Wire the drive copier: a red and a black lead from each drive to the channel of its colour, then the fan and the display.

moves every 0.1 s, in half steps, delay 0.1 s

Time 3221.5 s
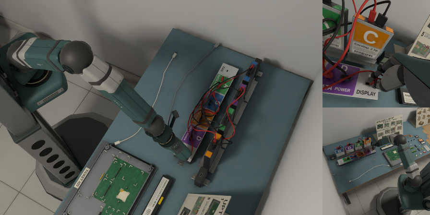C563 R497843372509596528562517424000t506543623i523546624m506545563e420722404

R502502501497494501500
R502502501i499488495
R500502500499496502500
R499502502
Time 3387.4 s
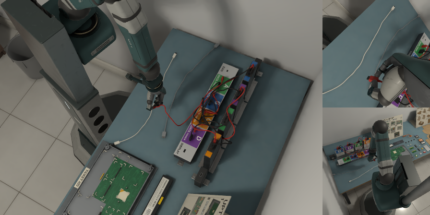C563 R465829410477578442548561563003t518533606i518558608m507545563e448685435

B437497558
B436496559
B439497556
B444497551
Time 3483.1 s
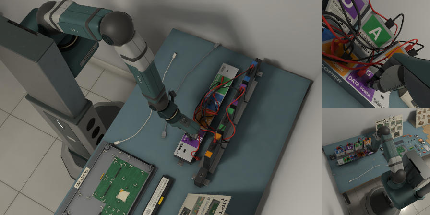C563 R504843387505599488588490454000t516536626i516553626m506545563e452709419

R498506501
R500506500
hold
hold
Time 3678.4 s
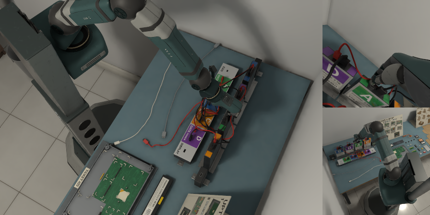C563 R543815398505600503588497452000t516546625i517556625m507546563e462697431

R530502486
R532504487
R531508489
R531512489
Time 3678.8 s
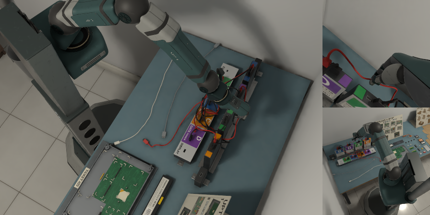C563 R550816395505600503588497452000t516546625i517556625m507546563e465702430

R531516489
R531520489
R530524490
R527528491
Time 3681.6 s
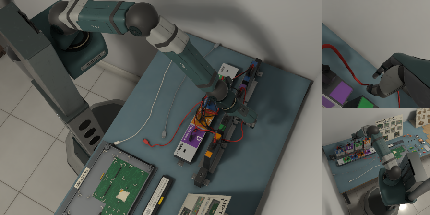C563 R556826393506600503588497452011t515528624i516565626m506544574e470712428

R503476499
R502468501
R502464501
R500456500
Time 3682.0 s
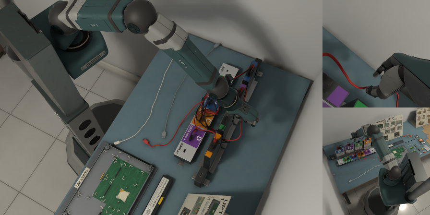C563 R556820393506600503588496452017t515524625i516569626m506544574e468708429

R497450501
R492434502
R483424504
R461424509
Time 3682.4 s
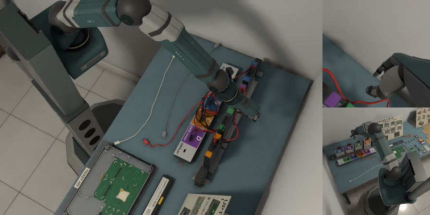C563 R555807394506600503588496452017t515524625i516569626m506544574e463699431

R441430515497500501500
R424444519497500498500
R414458524497500498500
R410468526
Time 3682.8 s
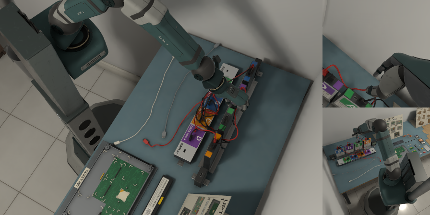C563 R540794397508600500588494452017t515524625i516569626m506544574e451683436

R417474526497500501500
R450486516
R482496505
hold
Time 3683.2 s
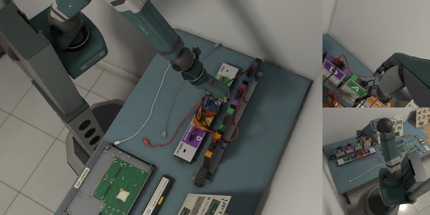C563 R528791401508600499588493452017t515524625i516569626m506544574e444676439

hold
hold
Rt500495501i499506501
Rt500484502i499518502
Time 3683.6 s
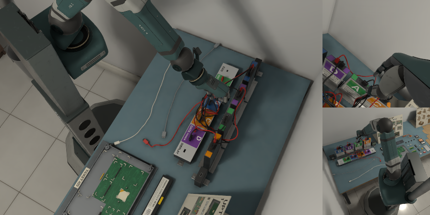C563 R528791401507600499588493452018t515524625i515570626m506544574e444676439

Rt500472500i499529500
Rt500469498i500529497
Rt500477497i501519496
hold
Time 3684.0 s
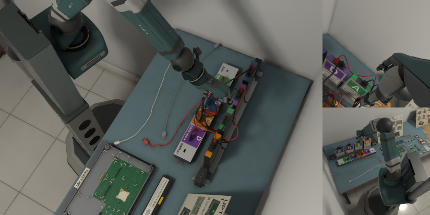C563 R528791401507600499588493452065t515492624i515601625m506544574e444676439

hold
hold
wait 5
B500500502
B500500513
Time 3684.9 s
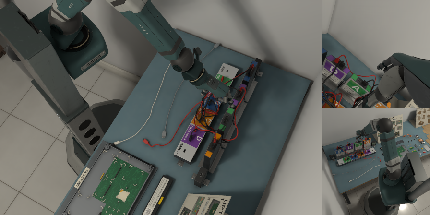C563 R529791401507600499588493452069t515488623i515602625m506544574e444676439

B500500530
R501500503 B500500548
B500500559
R499500502 B500500566
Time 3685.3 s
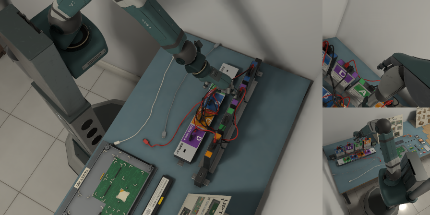C563 R533791416507600500592493461069t515488623i515602625m506544574e445676446

B500500566
B500500561
B500500550
B500500536
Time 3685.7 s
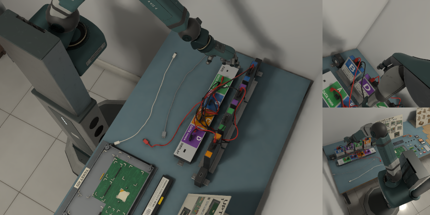C563 R537791444507600502598493479069t515488623i515602625m506544574e445676456

B500500518
R502500499 B498500505
R500500497 B494500499
B487500498
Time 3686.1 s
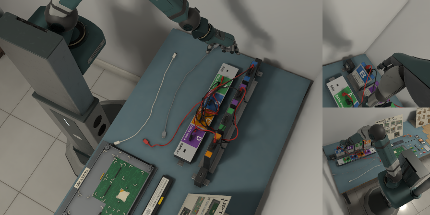C563 R537791451507600502599493484069t515488623i515602625m506544574e444676457

B481500499
B475500500
B469500500
B464500500
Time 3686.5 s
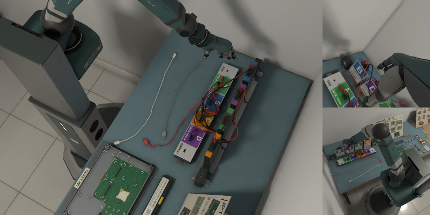C563 R533791442507600502598493484069t515488623i515602625m506544574e439676448

B459500500
B454500501
B449500501
B444500500
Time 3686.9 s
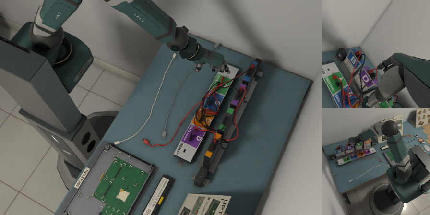C563 R524791427507600502598493484069t515488623i515602625m506544574e430676431

B440500500
B437500500
B434500501
B431500501
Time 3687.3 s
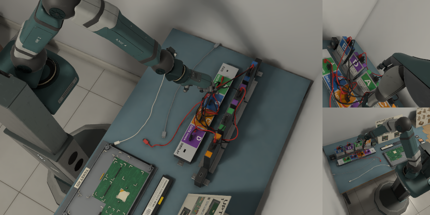C563 R511791404507600502598493484069t515488623i515602625m506544574e417676408

B429500501
B427500500
B426500500
B425500500
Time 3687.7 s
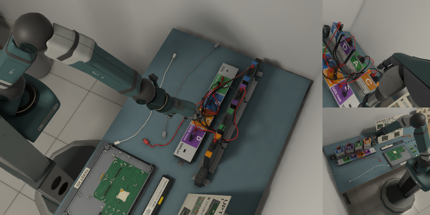C563 R496791377507600502599493484069t515488623i515602625m506544574e402676381

B425500501
B425500501
B426500501
B427500500
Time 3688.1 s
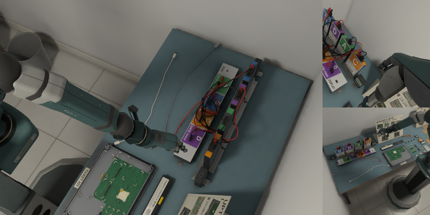C563 R481791349507600502599493484069t515488623i515602625m506544574e386676353

B430500500
B432500500
B434500501
B437500501
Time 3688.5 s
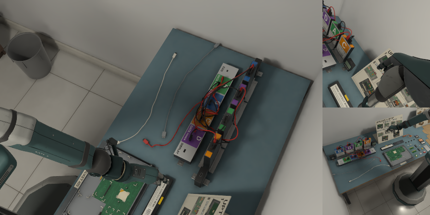C563 R466791323507600502599493484069t515488623i515602625m506544574e372676327

B441500500
B445500500
B449500500
B454500501
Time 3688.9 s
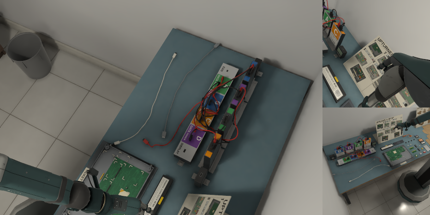C563 R454791302507600502599493485069t515488623i515602625m506544574e361676306

B459500500
R501500502 B464500500
B470500500
B476500500
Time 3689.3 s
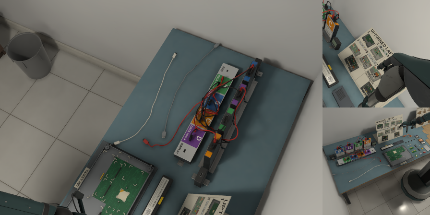C563 R446791287507600502599493485069t515488623i515602625m506544574e353676292

B482500500
B487500500
hold
hold
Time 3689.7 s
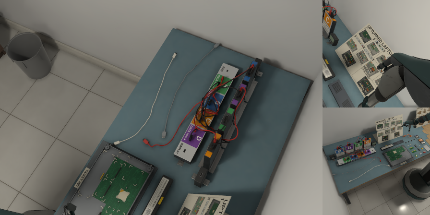C563 R443791280507600502599493485069t515488623i515602625m506544574e350676287

hold
hold
hold
hold
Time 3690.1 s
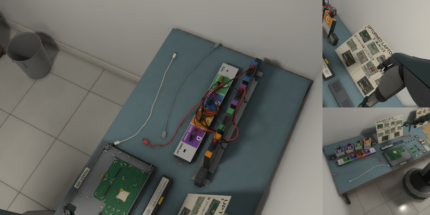C563 R443791281507600502599493485069t515488623i515602625m506544574e350676288

hold
hold
hold
hold
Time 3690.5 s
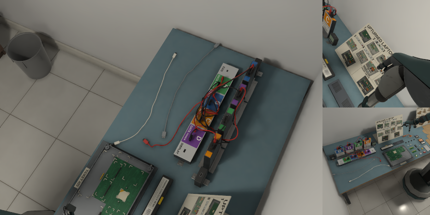C563 R443791281507600502599493485069t515488623i515602625m506544574e350676288

hold
R526514533498490501500t500515501i500489500
R549528566496480501500t500516500
R557538582494476502500t500514498i500489499
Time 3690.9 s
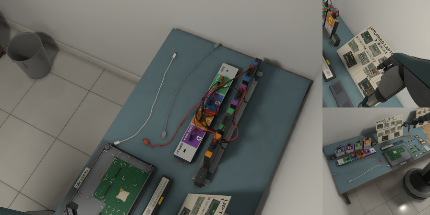C563 R448794287506600501599494492054t515499624i515593626m506544574e355680290

R554538585493476501500t500509493i500490489
R545538587494476499500t500511486i500488482
R541540590494478499500t501511485i501490484
R537542593494478499500t501512488i501491491
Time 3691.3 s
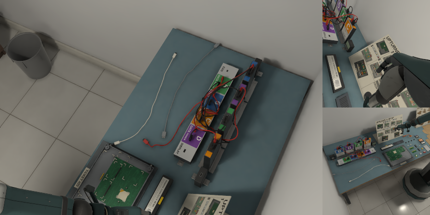C563 R458802305506600497599495509032t516513612i516578610m506544574e364689297

R533542594494478499500t501512494i501490498
R527542593494478499500i501490500
R521542595494478499500t500503500i500495500
R518544598496478498500i500497500
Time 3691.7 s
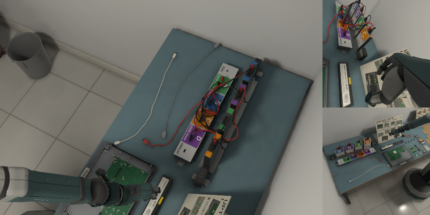C563 R464811324506600494596496526016t517524606i517568608m506544574e371699306

R513544597496478498500t500499500
R507546596494478499500t500502500
R503546597494478499500t501504500i500499500
R499546595496480498500t500501499i500497499m500500499
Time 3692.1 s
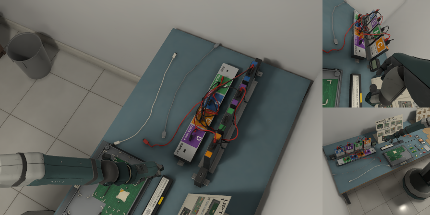C563 R467821344507599491591497542015t517525607i517567608m506544574e375711315

R494546596496480498500t501502500i500499500m501500500
R489548595496478498500t500501499i500497499m500500499
R485548594496478498500t501502500i500501500m500500501
R481548592496480498500t500501500
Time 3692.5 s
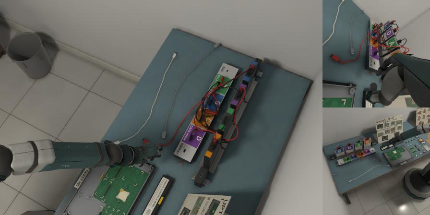C563 R465831364510599488583498555012t517527606i518565607m506543574e376722325

R476548590496480498500
R473546582496480498500
R473540575496482498500
R474536567496484498500
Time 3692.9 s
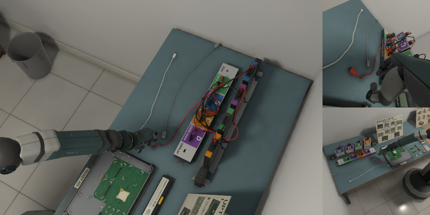C563 R460841381513598486574500567012t517528606i517567608m506543575e374733334

R476532557499486498500
R483520536499492498500
hold
hold
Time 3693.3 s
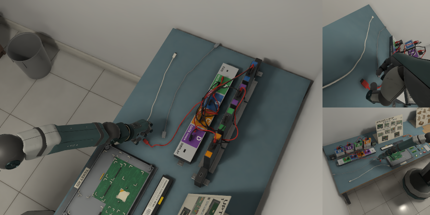C563 R457846389514598486570500572012t517528606i517567608m506543575e373738337

hold
R505528496502506503500
R511556491505510503500
R510562490
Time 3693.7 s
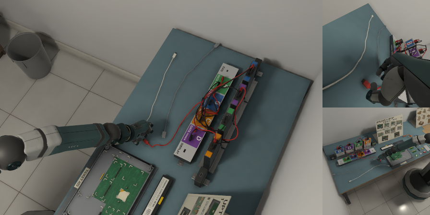C563 R458851388512598487572500569012t517527606i517567608m506543575e373744337

R505546493
R502524496500500500500
hold
hold
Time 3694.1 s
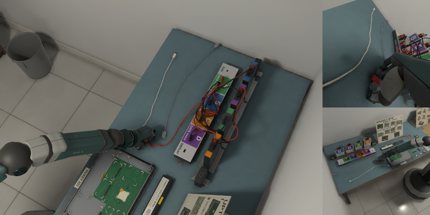C563 R458857387512598487573500568012t517527606i517567608m506543575e373751336

Rt500505500i500495500
hold
hold
R500500500i500495500
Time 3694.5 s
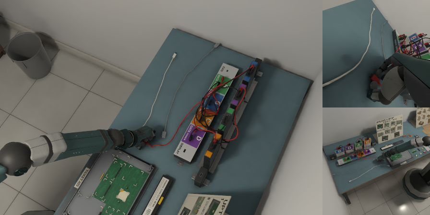C563 R458857387512598487573500568006t517532606i518562608m506543575e373751336

Ri500495500
Rt500501500
Rt500503500i500499500
Rt500500499i500498499m500500499
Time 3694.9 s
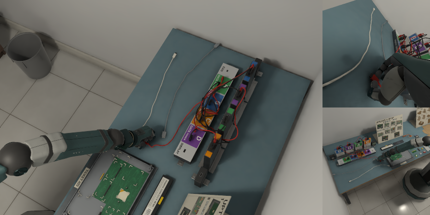C563 R458857387512598487573500568003t517533607i518559608m506543575e373751336

Rt501501498i501497498m500500497
Rt501500499
Rt501503499i501496498m500500497
Ri500497499m500500497
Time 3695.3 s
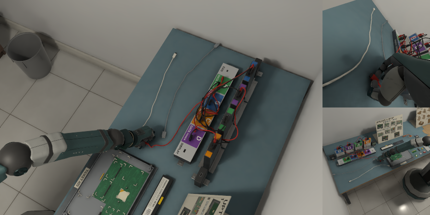C563 R458857387512598487573500568003t518533606i519558608m506544572e373751336

Rm500500497
Rm500500497
Rm500500497
hold
R500500500501502502500
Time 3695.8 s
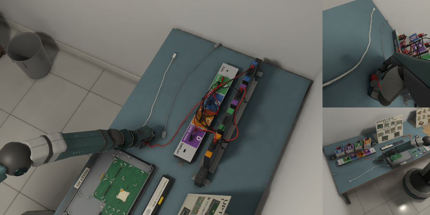C563 R458857387512598487573500568002t518533606i518559608m506544568e373751336

R500500500507512505500
R502502499515524509500
R500502497517530512500
R500500497517530512500
